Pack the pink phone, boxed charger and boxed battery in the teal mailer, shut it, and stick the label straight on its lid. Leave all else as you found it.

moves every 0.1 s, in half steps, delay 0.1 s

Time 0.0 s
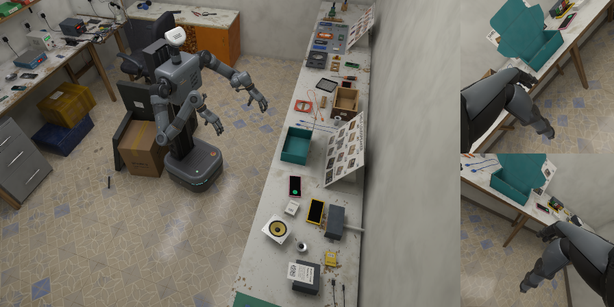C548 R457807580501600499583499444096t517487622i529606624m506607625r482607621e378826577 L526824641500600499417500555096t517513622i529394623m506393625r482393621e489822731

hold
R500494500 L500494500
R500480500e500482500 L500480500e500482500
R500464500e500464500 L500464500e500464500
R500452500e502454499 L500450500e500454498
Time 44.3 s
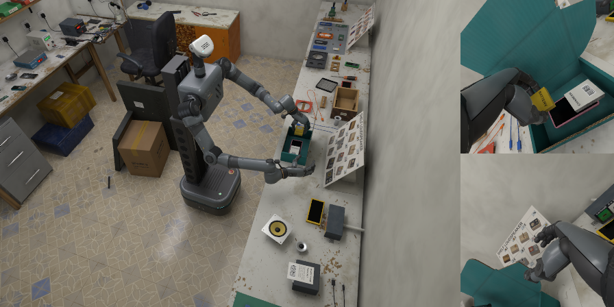C548 R588813517559500581581500441066t517505624i527588625m506588625r484588621e457816530 L590824584500600500405500531045t517484624i526422625m506422625r485422621e526806667

L505538505500502500500i501506499r499501500
L505556505i501506500r499502500
L503566503i501506500r499502500
L500572500i501506500r499502500
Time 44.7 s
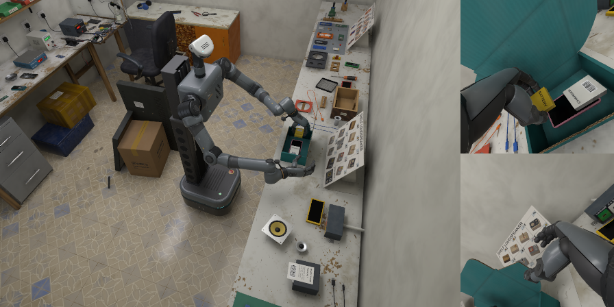C548 R588813517559500580580500441066t517505624i527588625m506588625r484588621e457816530 L591831585500600500405500532045t517484624i526422625m506422625r485422621e525808669

L500568500i501506499r499502500e486514507
L498558500i501506499r499502500e490510508
L500542500i501506499r499502499
L500530500i501506499r499502499
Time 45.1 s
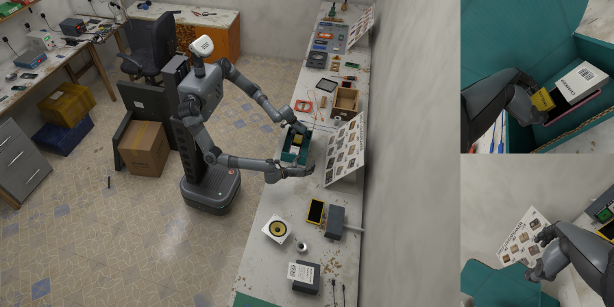C548 R588813517559500580580500441066t517505624i527588625m506588625r484588621e457816530 L591846585499600500405499532045t517484624i526422625m506422625r485422621e522811670

L500522500i501506499r499502500
L498512500i501506499r499501500
Li501506500r499501500
Li501506500r499501500
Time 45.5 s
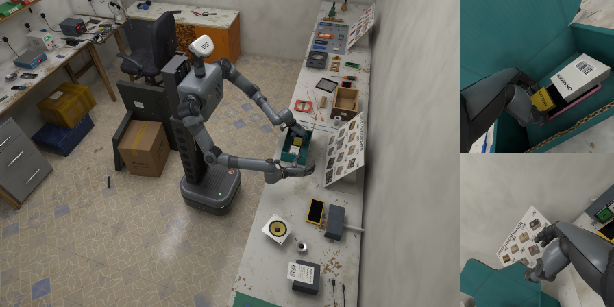C548 R588813517559500581581500441066t517505624i527588625m506588625r484588621e457817530 L591851585499600500405499532045t517484624i526422625m506422625r485422621e520812670

Li501506500r499501500
Li501506499r499501500
Lt502490499i501506499r499501500
Lt501492499i501505499m500502499r499501500
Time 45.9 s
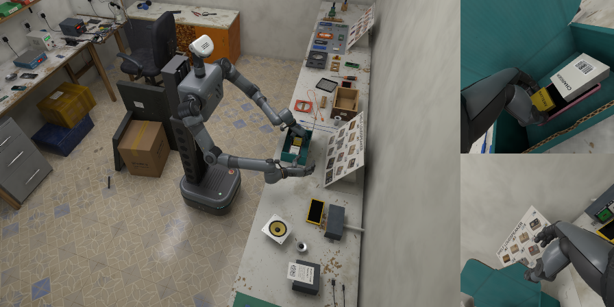C548 R588813517559500581581500441066t517505624i527588625m506588625r484588621e457817530 L591851585500600500405500532045t517484624i526422625m506422625r485422621e520812670

Lt500497500i500501500m500501500
Lt499500500i500499500m500499500r500499500
Lt500501500i500499500m500499500r500498500
Lt500502500i500498500m500498500r500497500
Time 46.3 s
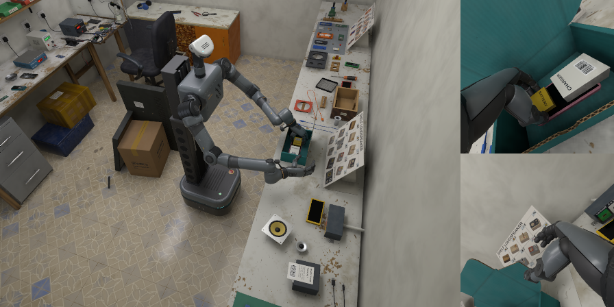C548 R588813517559500581581500441066t517505624i527588625m506588625r484588621e457817530 L591851585500600500405500532048t517486624i526421625m506421625r485422621e520812670

Lt500502500i500498500m500497500r500497500
Lt500505500i501494500m500494500r499494500
Lt500505500
hold
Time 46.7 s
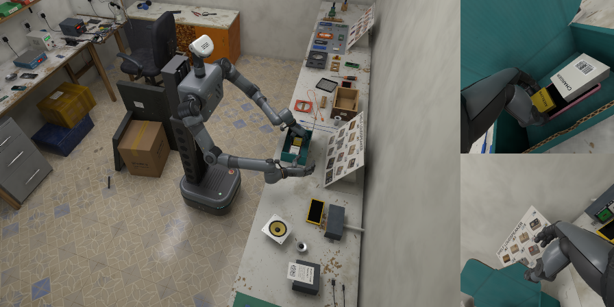C548 R588812517559500581581500441066t517505624i527588625m506588625r484588621e457817530 L591851585500600500405500532055t517489624i527417625m506417625r484417621e520812670

hold
L500496500
L502482500
L501464502
L501444504
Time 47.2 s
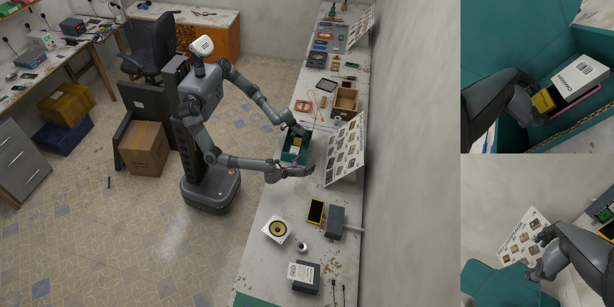C548 R588813517559500581581500441066t517505624i527588625m506588625r484588621e457817530 L591849585500600500405500532060t517492624i527415625m506415625r484415621e521812670

L501426504
L501418504
L501420504
L501438504
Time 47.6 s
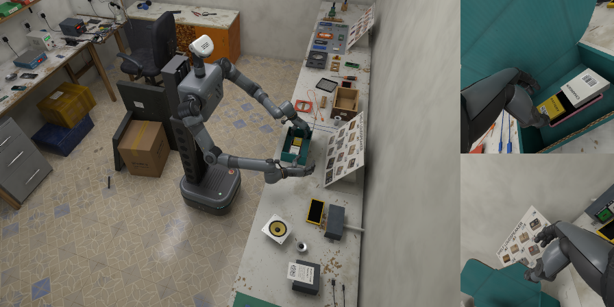C548 R588812517559500581581500441066t517505624i527588625m506588625r484588621e457816530 L591835586500600500405500532060t517492624i527415625m506415625r484415621e524809670

L501456502
L501478502500500500500
hold
hold
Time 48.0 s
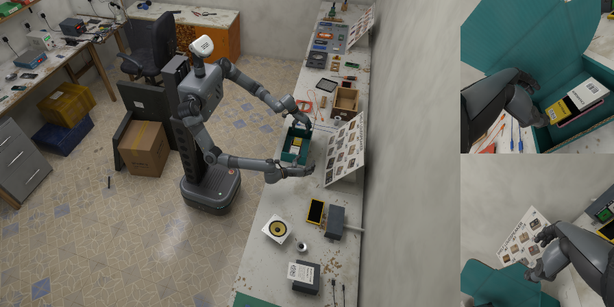C548 R588812517559500581581500441066t517505624i527588625m506588625r484588621e457817530 L592825587500600500405500532060t517492624i527415625m506415625r484415621e526806669

hold
Rt500505500i500496500m500495500r500495500 L503496513491498502500t500494500i500505500m500505500r500505500e497502522
L507492531481498503500
R500500502m500495500r500495500 L510488550467496506500i500505500m500505500r500505500
